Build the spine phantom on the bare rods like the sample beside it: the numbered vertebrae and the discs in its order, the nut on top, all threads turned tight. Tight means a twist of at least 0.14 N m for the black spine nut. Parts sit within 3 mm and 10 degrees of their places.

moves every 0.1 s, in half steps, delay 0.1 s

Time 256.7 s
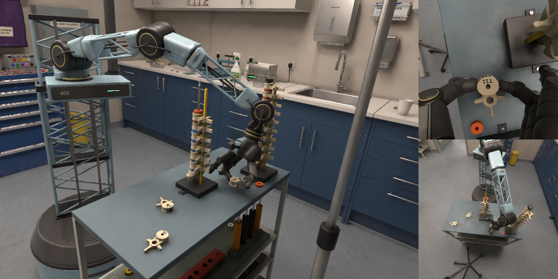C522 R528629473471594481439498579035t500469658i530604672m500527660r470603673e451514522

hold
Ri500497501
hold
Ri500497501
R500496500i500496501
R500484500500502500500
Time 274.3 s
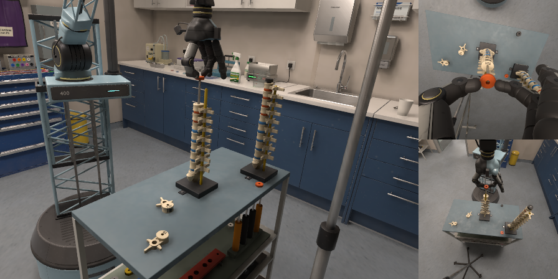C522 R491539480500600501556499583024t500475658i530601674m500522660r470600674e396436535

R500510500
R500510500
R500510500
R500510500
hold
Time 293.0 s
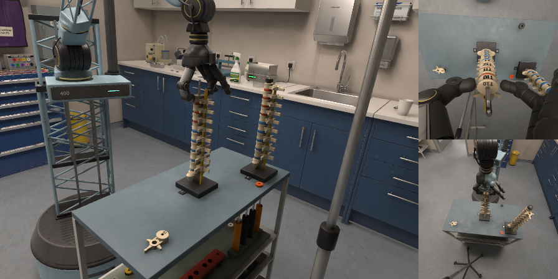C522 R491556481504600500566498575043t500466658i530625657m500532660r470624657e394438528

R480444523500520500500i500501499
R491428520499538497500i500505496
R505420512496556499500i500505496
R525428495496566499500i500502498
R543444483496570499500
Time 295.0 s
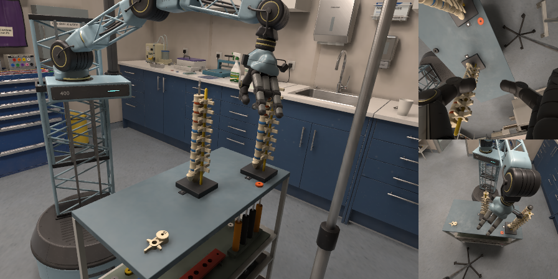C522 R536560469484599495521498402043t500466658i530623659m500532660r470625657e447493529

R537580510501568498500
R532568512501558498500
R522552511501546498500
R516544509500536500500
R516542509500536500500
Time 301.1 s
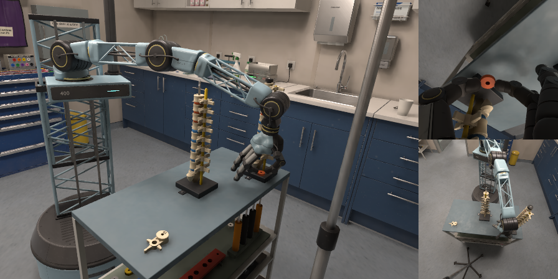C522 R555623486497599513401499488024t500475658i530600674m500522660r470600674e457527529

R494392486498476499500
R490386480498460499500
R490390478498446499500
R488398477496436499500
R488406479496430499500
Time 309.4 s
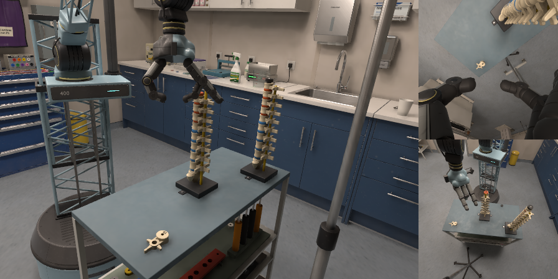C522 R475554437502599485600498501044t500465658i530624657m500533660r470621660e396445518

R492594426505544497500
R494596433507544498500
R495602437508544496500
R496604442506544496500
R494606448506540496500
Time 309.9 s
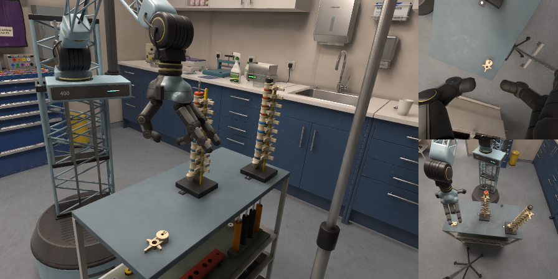C522 R473579419499600491592497462044t500465658i530624657m500533660r470621660e405465503

R496608453506536496500
R496614459504526495500
R497616463504516495500
R498616472504506495500
R499612479
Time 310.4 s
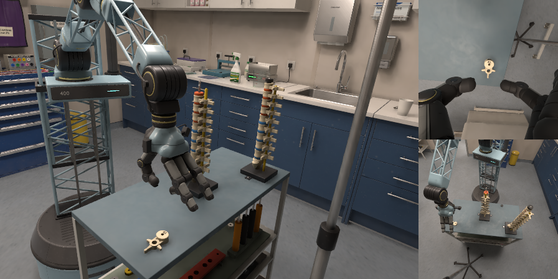C522 R472607408500600496580498440044t500465658i530624657m500533660r470621660e410486490

R497596489501500496500
R499574496
R499550497
R501532498
R501514498
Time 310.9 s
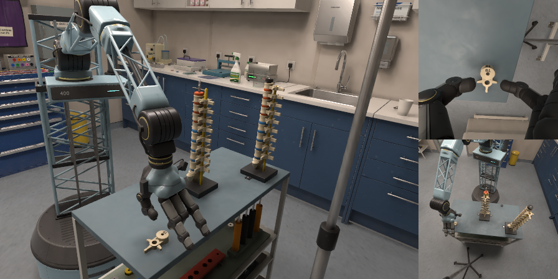C522 R472628405502600498580497440044t500465658i530624657m500533660r470621660e411498485

hold
hold
hold
R499512502
R499528502
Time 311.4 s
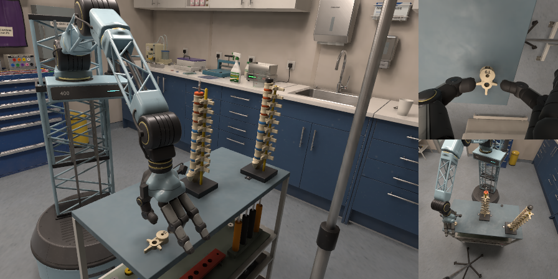C522 R472629405502600497580496440044t500465658i530624657m500533660r470621660e412499485

R500542500
R501544498500498500500
R500536500
R499524502
R500508500
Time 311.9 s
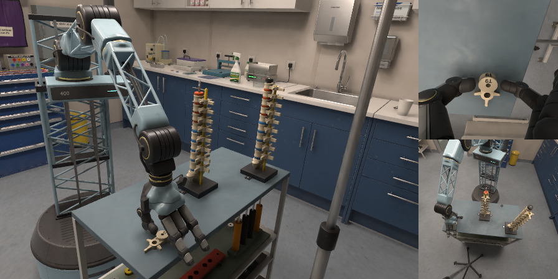C522 R472639405502600498581497441044t500465658i530624657m500533660r470621660e413505483

hold
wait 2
Rt500505500m500496500r500503497
Rt500507500m500493500
Rm500490500
Rt500504500m500495500
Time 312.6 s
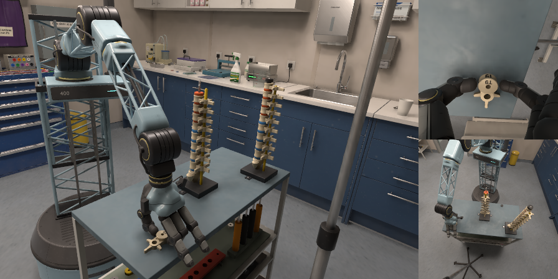C522 R472639405502600497581497441035t500469658i530624657m500528660r470621661e413505483

Rt500499499m500499499
Rt500501498i500497503m500497497r500502498
Rt500503498i500493506m500494497r500498502
Ri500493506r500494505
R500498500t500504499i500492506m500494498r500493506
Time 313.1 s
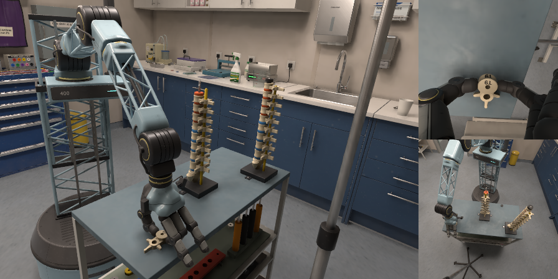C522 R472639405502600497581497441033t500470657i530620661m500526659r470618663e413505483

R500494500t500505499i500492506m500494498r500492506
R500486500i500492506r500494504
R500474500i500492505r500495503
R498464499i500492505
R498458499i500492505m500493498r500495503
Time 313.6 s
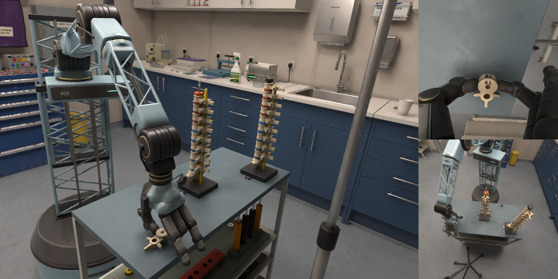C522 R472636405502600497581497441032t500471658i530608669m500526660r470608670e412502484

R500462500i500492505r500494503
R500474500
R500486500i500496502r500495502
Rr500495502
R500498500r500494503
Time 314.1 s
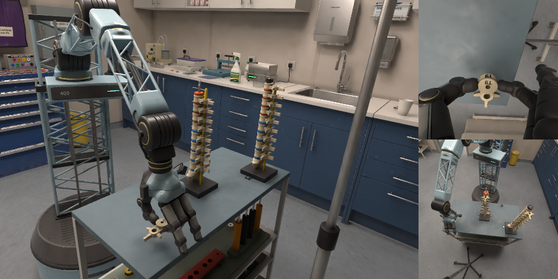C522 R472629405502600497581497441032t500471658i530599675m500526660r470600674e411498485

Ri500498500r500495502
hold
R500492500i500497501
R499478502
R499452502500496500500
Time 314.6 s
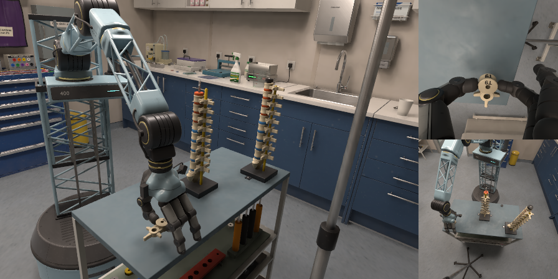C522 R472628405502600497581497441032t500471658i530596676m500526660r470594676e411497485

R501424504497490501500
R504398508497482501500
R507386517497474503500
R508380521497466503500
R509380530495460503500
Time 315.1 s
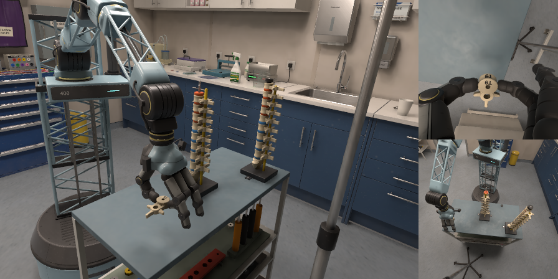C522 R473605408502600495588496454032t500471658i530595676m500526660r470594676e407481491

R510380535495460503500
R512384542495460503500
R514388547493460502500
R517390552493458502500
R519392559493458502500
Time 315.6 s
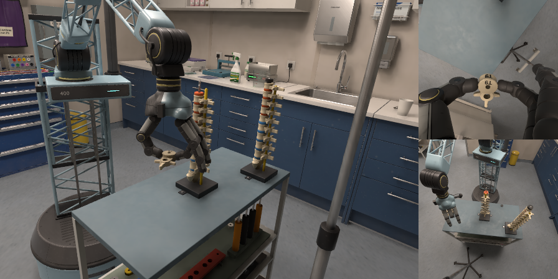C522 R476576418503599490599496488032t500471658i530595676m500526660r470594676e401460503

R520396563493458502500
R521400566496458501500
R522402570497458501500
R520408574499456502500
R520410576502456501500
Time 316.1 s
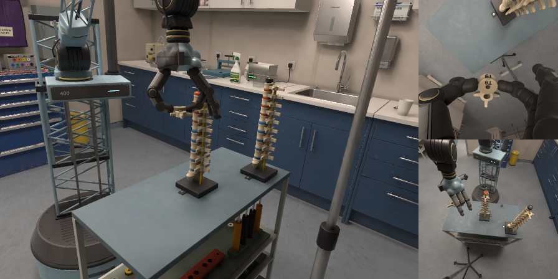C522 R481550435506599487596498527032t500471658i530595676m500526660r470594676e393445516

R518412580504454501500
R518416581508452502500
R519430590509452505500
R521444599508452507500
R521470605508460507500
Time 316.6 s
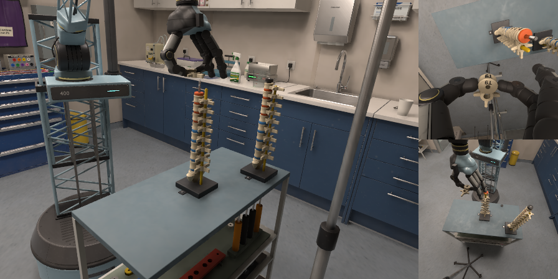C522 R486529456508599493577498564032t500471658i530595676m500526660r470594676e387437525

R524498609508472507500
R522530595507484504500
R518548569
R509550538
R501540515501502503500
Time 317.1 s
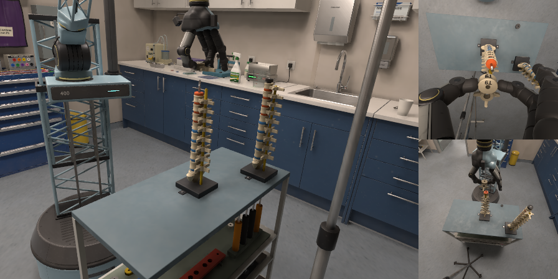C522 R491533479505600499564498577032t500471658i530595676m500526660r470594676e389435530

R499526504
R500510500502500501500
hold
hold
R500500500
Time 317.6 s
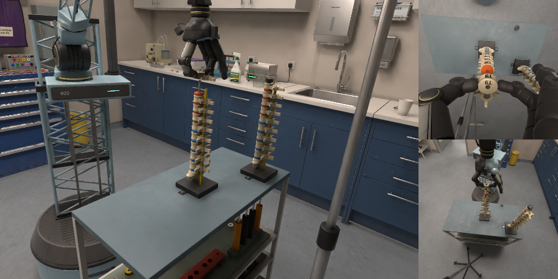C522 R491538480504600500564498577032t500471658i530595676m500526660r470594676e390436529

R500502500
R500506500
R500510500
R500510500
R500510500
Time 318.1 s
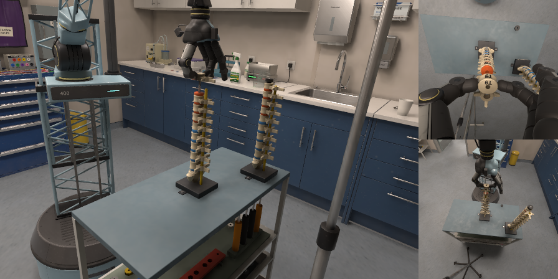C522 R491540480504600500564498577032t500471658i530595676m500526660r470594676e390436529

R500510500
R500510500
R500510500
hold
R499504502
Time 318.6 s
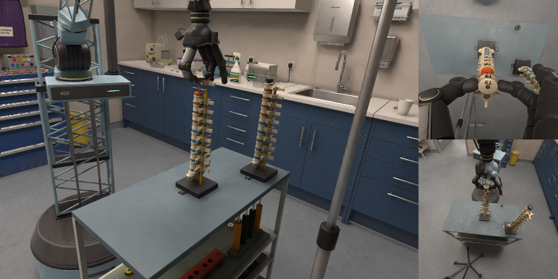C522 R492542480504600500564498577032t500471658i530595676m500526660r470594676e391437528

hold
hold
hold
R498506499
R498516499
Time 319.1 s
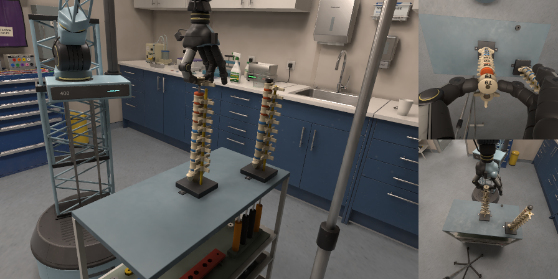C522 R491543480504600500564498577032t500471658i530595676m500526660r470594676e391437528

R500526500
R500528500
R500522500
R498514499
R500506500
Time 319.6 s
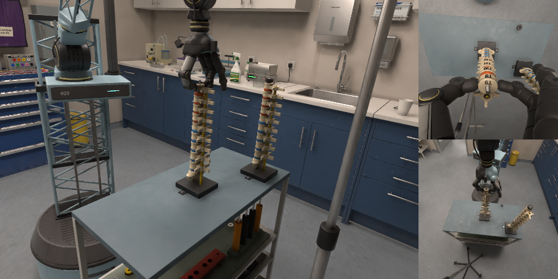C522 R491548480504600500564498577032t500471658i530595676m500526660r470594676e392438527

R500502500
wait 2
Rt500502499m500497499
R500502500t500501500m500499500
Rt500499500m500501500
R498502499
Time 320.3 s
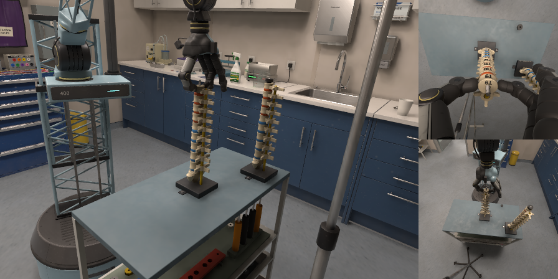C522 R492549480504600500564498577033t500470658i530595676m500527660r470594676e392438526

R497500501t500498500m500501500
R497498501
R494490504t500496500m500503499
R488480511498500499500
R473466525497500497500t500498500i500508496m500503500r500509496
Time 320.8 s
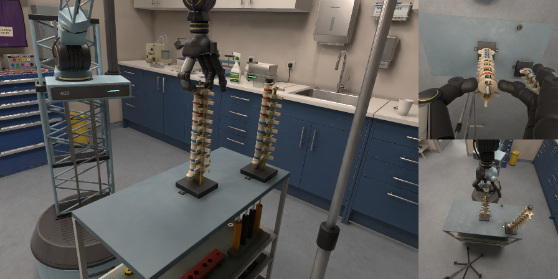C522 R491548481504600500564498577038t500467658i530595676m500529660r470594676e391437528

R458458539496496494500i500519490r500519490
R442462557493482489500i500520488r500520489
R436472570492464485500i500516489r500516489
R439490573491448482500i500511491r500512491
R451506568491438482500i500509493r500505496
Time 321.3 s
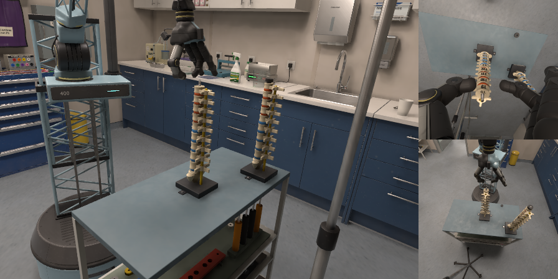C522 R479540494513599495550497587042t500466658i530617664m500531660r470616664e373424544

R468526561493436481500i500506495r500509492
R484540556498436480500r500505496
R501556549500434481500r500504496
R515566545501432484500i500503497
R526574542504430487500
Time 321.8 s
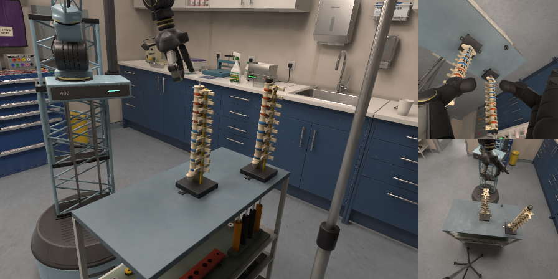C522 R474550509530595503493499600042t500466658i530621660m500531660r470624658e364423543

R532576538505432491500
R537580535504434495500e544560390
R540582538501434498500
R542590545496446505500e572570414
R540600546491466510500i500504496e580574427
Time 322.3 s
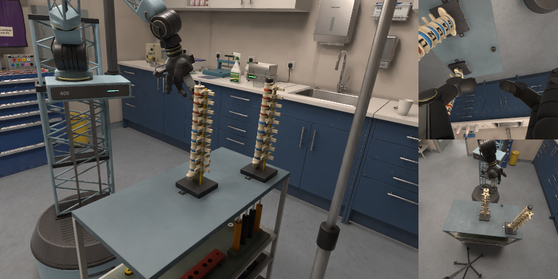C522 R483570520526594523438498578042t500466658i530622660m500531660r470625657e376438516

R538606550485486514500e590570449
R536610552480498517500e600568471
R533612546477502518500e608570484
R528616543477502518500e607580486
R522616535480502517500e606580496
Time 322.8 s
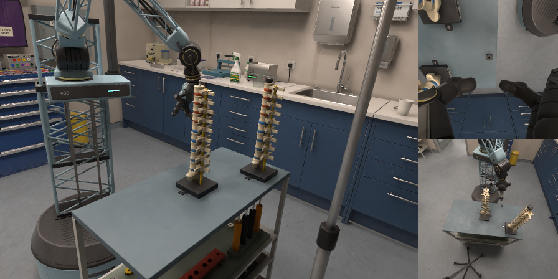C522 R492598531510599512430498571042t500466658i530622660m500531660r470625657e401458506

R516618528482502515500e604572517
R510608520486502510500e594552535
R505592512489502507500e575540535
R501566504e550530522
R499542502e528522511
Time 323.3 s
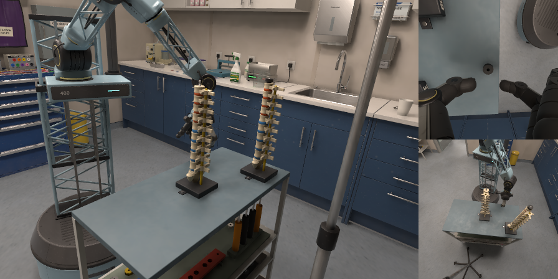C522 R495625536499600500431499572042t500466658i530622660m500531660r470625657e423473511

R500520500
R500506500
hold
hold
hold
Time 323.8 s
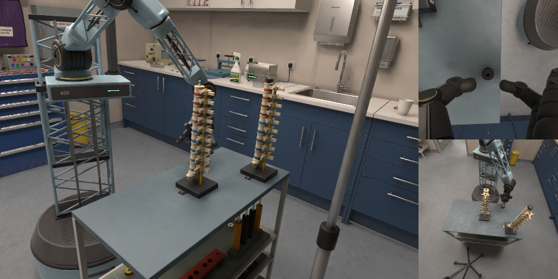C522 R495630536499600500431500572042t500466658i530622660m500531660r470625657e424474511

hold
R500512500t500501500i500503497
R500528500t500503499i500502498m500496499r500498502
R500542500t500502500i500503497m500498500r500500501
R498546499t500502499i500503497m500497499r500499501
R499536502t500501500i500505496m500501500r500500499
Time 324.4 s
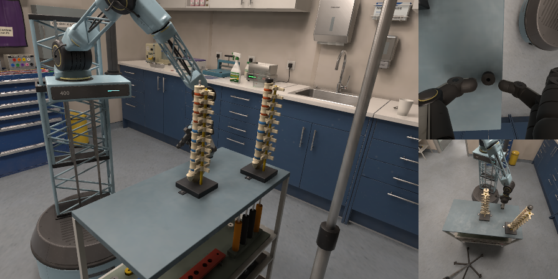C522 R495637536499600500431500572038t500468658i530620661m500529660r470625657e428479511

R497524501m500501500
R500510500r500504496
Rr500505496
hold
hold
